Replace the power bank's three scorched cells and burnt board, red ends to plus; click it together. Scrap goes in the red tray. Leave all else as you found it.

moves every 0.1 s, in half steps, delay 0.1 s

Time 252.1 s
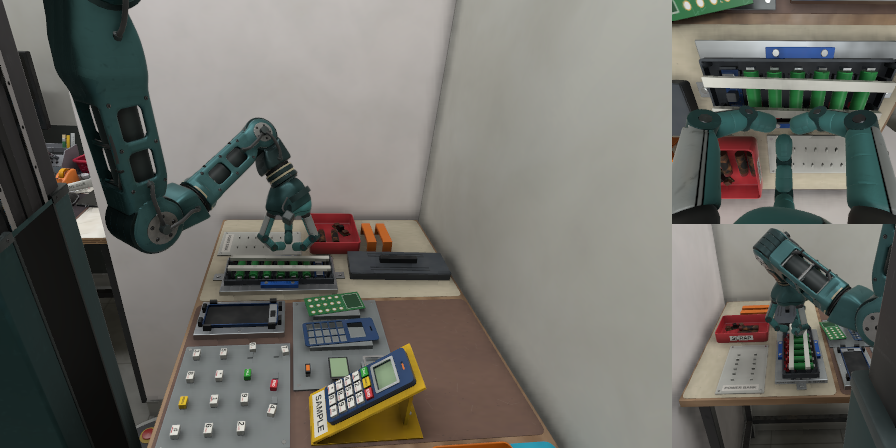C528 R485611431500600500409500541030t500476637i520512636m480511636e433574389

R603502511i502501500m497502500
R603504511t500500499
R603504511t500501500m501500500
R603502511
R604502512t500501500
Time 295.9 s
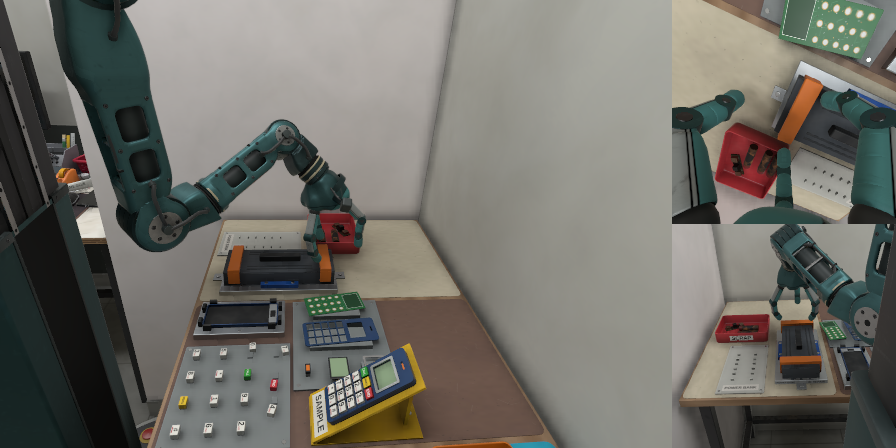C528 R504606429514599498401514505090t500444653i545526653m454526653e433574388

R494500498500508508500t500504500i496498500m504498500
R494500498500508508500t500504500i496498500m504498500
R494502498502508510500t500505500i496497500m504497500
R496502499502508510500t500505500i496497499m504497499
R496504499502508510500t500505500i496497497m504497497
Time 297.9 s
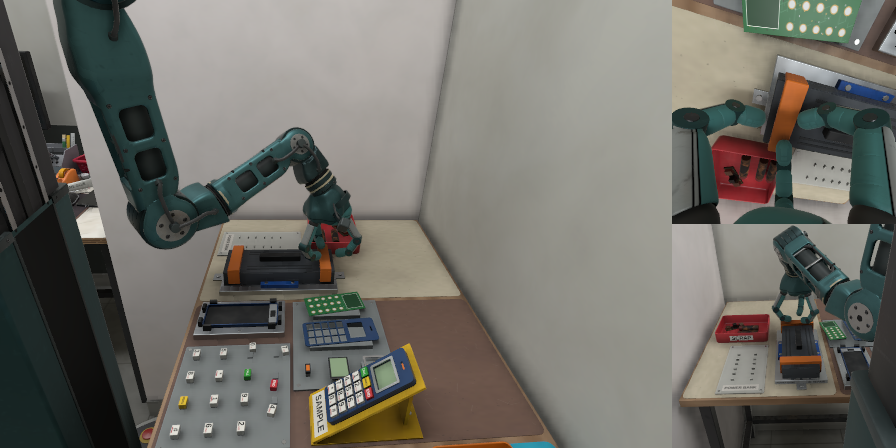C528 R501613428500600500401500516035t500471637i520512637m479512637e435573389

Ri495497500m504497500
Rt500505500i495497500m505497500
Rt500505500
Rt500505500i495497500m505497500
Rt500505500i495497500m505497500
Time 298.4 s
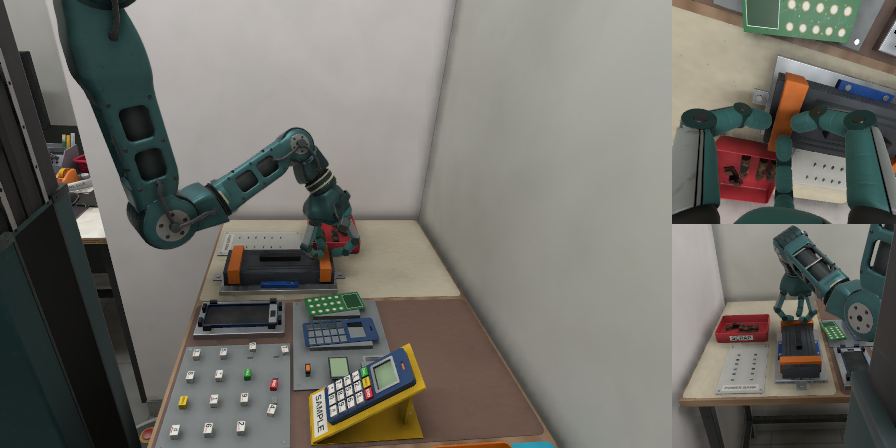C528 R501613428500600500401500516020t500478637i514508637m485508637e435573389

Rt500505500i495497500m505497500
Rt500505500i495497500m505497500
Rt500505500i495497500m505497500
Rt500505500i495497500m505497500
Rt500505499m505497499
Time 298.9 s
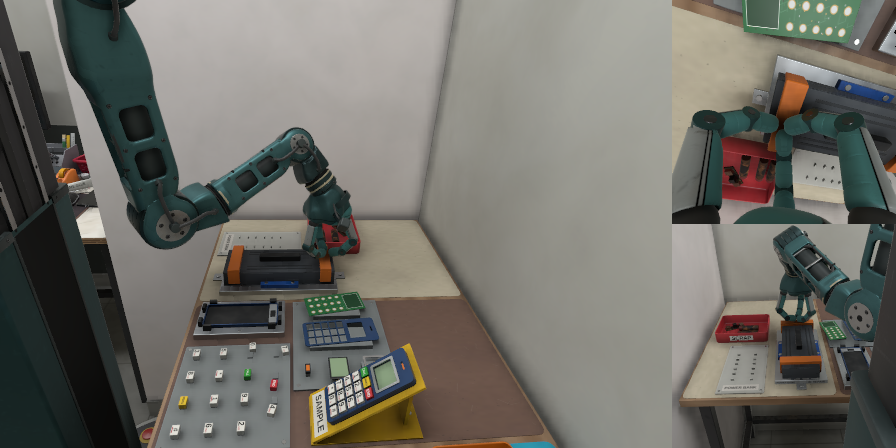C528 R501613428500600500401500516004t500486637i507504637m492505637e435573389

Rt500505500i497498499m504498499
R500504500t500505500
R500508500t500505500
R500512500t500501499i497498497m504498497
R497512500t500502498i494497496m506496496
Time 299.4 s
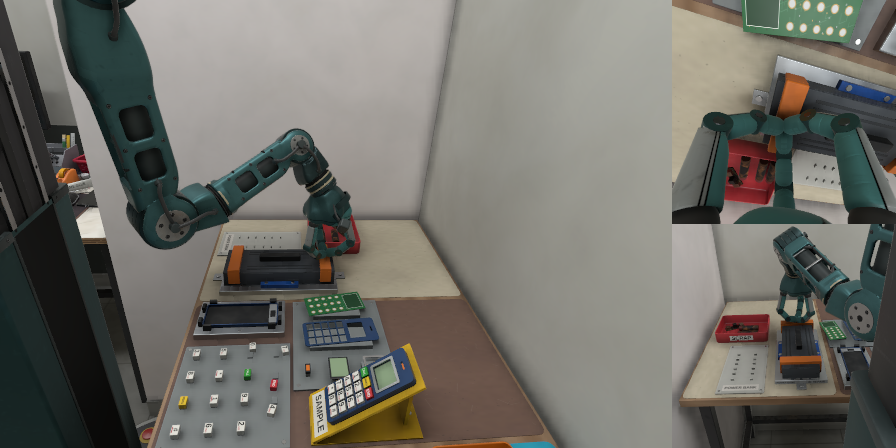C528 R501614428500600501401500516000t500492637i507504638m493504638e435573389

R496512499t500502498
R496512499
Ri495497497
hold
Rm505497497
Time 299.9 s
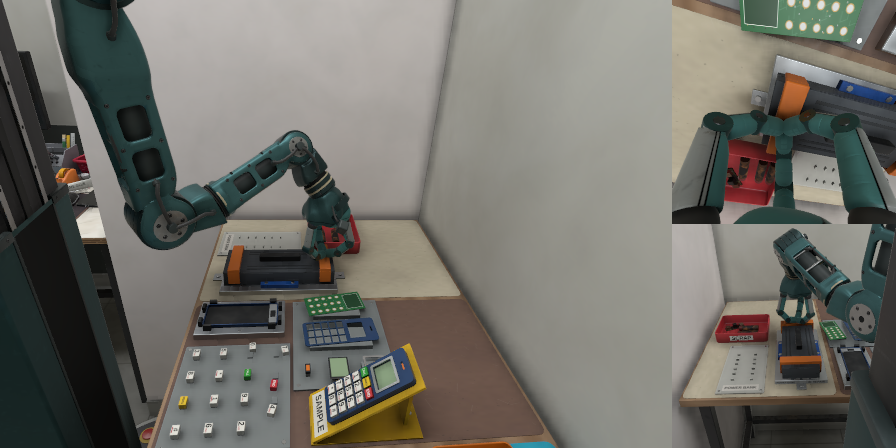C528 R500614428500600501401500516000t500492636i506504637m494504637e434573389

Ri496498497
Rt500502499m504497497
R496514499
R496516499
R494520498t500501499m504498498
R494522498
R494526498t500501500i497498499
R494528498i497498499m503498499
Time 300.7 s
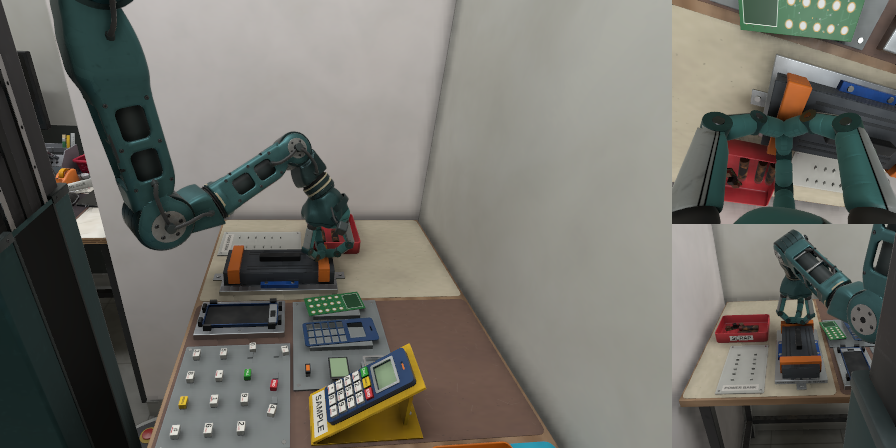C528 R500615428501600501401501516000t500492635i506504635m494504635e434573389

R494528498t500502500i495497498m505497498
Rt500507496i488493492m512493492
Rt500512493i482490486m518490486
Rt500512492i481489485m519489485
hold
R496528496t500512492
R496530496
R496532496500500503500i480489485m520489485
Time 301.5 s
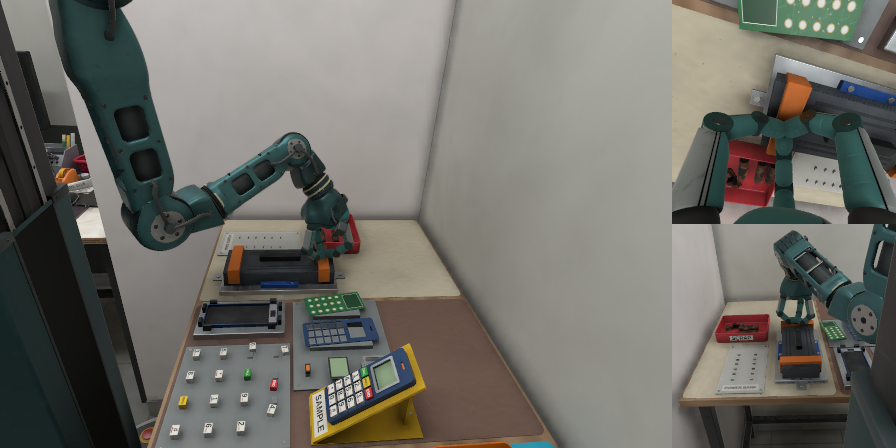C528 R500615428501600502401501516000t500493634i506503635m494504635e434574389

R496534496
hold
hold
R506502502500500500500
hold
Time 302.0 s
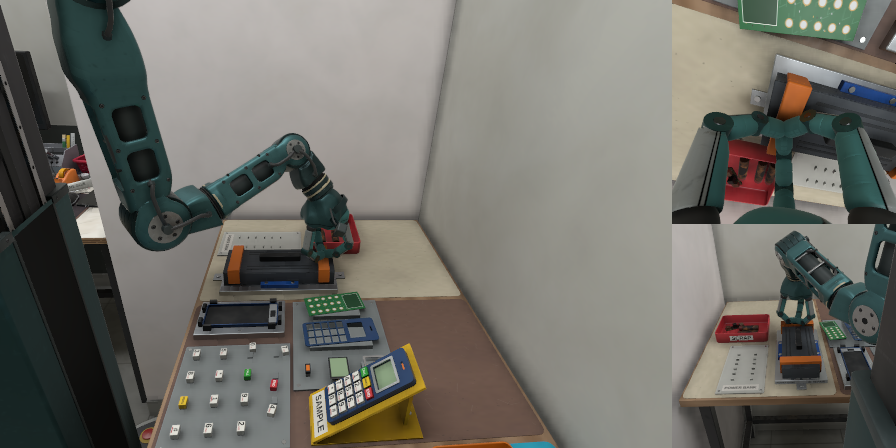C528 R500615428501600502401501516000t500493635i506503636m494503636e434574388

R506506502500500500500i481489483m519489483
hold
Rt500511490
R500504500t500508493i486492487m514492487
R500496500t500504496i491495492m509495492
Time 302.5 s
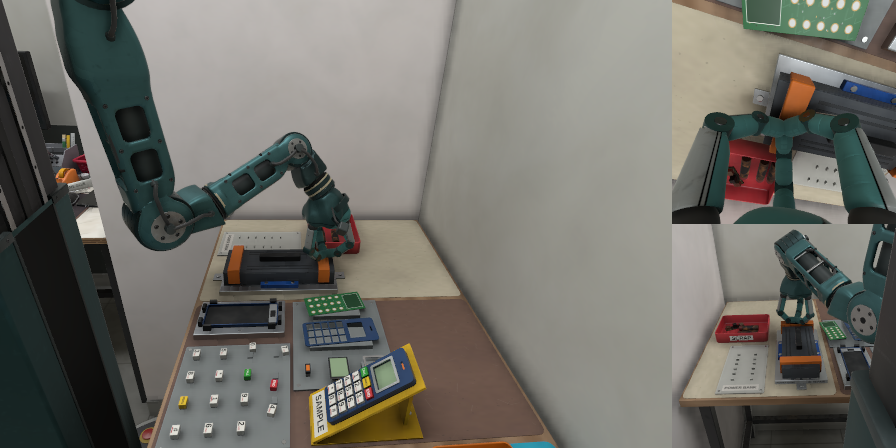C528 R501615428502600503401501516000t500493635i506503636m494503637e434574389

R499490499t500499499i496498497m504498497
R500482500t500498500i498499498m502499498
R500484500
R500492500t500500499
Rt500501499
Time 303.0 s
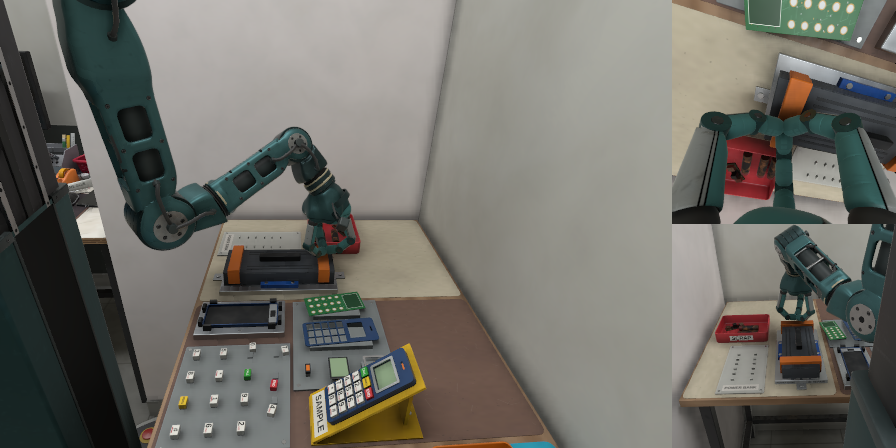C528 R501612428501600502401501516000t500490636i506504636m493504637e434574389

hold
Ri498499498
R500494500t500499502i501500501m499500500
R500480500t500483512i516509510m484509510
R500462500t500461516i533519514m463521515
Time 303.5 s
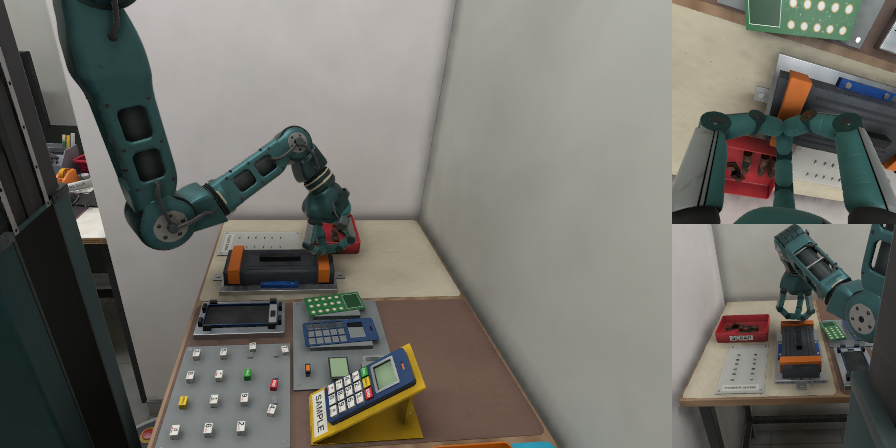C528 R501611428501600502401501516001t500490636i507504637m493504637e435573389

R501446501498498496500t500455514i541523513m456525514
R501434501497494489500t500466506i534520508m467519507
R503428500495490482500
R503430500496490478500t500495500i508505501m495503500
R503430500494488476500i502501500
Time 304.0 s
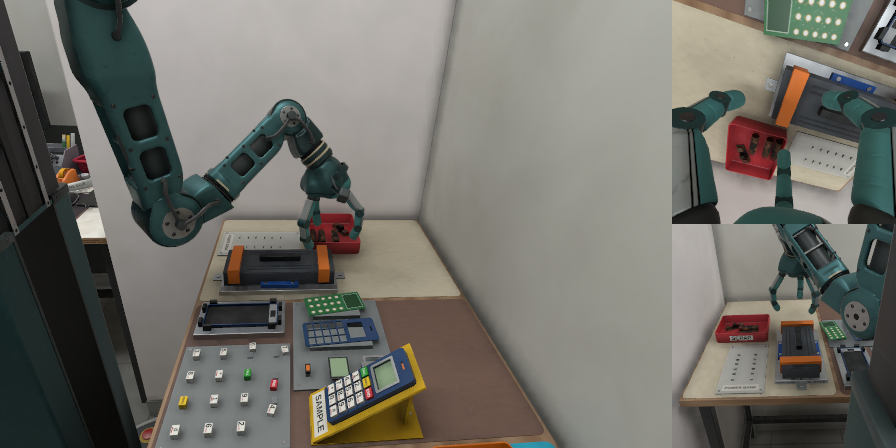C528 R502595428511599500401511511101t500442653i551530653m449530653e436573391

R503438500495490479500
R503454500498492485500i499500500
R503474500498496490500m501500500
R500490500
hold
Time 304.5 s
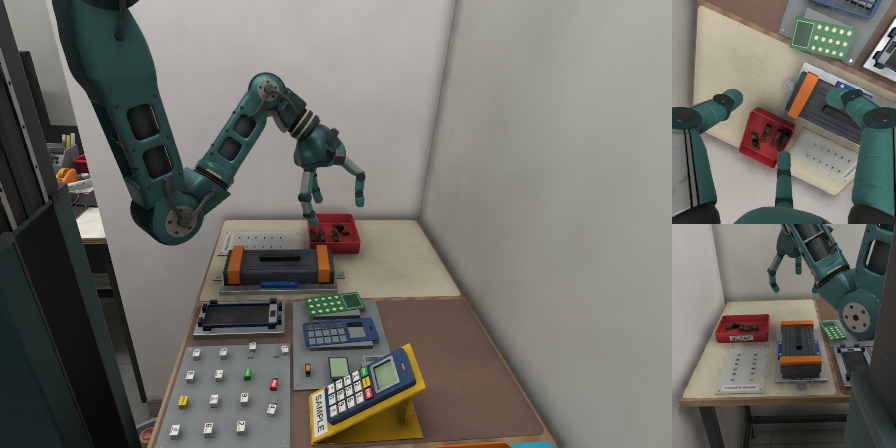C528 R502583428526597499403526504102t500442653i552530653m448530653e436573392

hold
hold
R501500499
hold
hold
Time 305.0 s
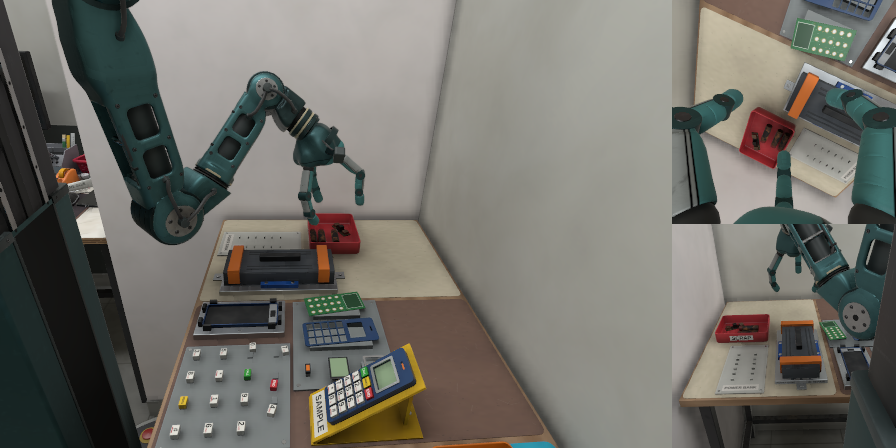C528 R502583428526597499403526504101t500442653i551530653m449530653e436573392

hold
hold
hold
hold
hold
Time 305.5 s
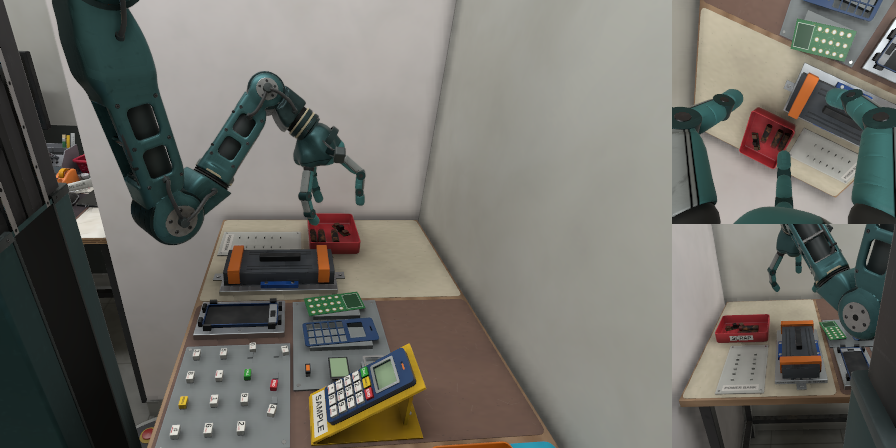C528 R502583428526597499403526504101t500442653i551530653m449530653e436573392

done
